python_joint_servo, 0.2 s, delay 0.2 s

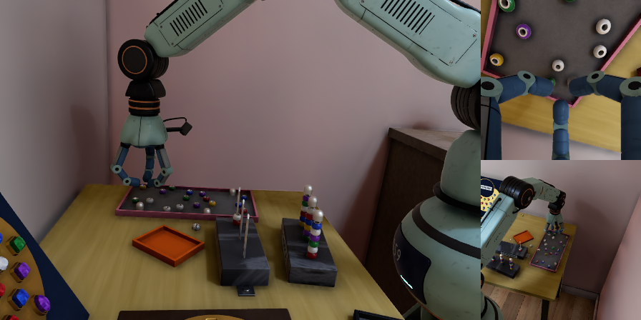R joints 7 45 76 1 52 -104, 580 -68 871, -2 0 -100, -12 99 0, 20, tips 0 -18 133, 16 9 133, -15 9 133. Torso joints 271. Base. Camera 344 601 1150, 6 -95 -29, -99 -9 9
arm.servo_j([0.114, 0.788, 1.324, 0.021, 0.905, -1.816])
arm.gripper.move(0.020)
arm.move_thumb(0.000, -0.018, 0.133)
arm.move_index(0.016, 0.009, 0.133)
arm.move_middle(-0.015, 0.009, 0.133)
torso.move(0.271)
base.move(0.000, 0.000, 0.000)

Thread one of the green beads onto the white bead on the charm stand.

arm.servo_j([0.121, 0.869, 1.220, 0.012, 0.919, -1.868])
arm.move_middle(-0.016, 0.009, 0.133)
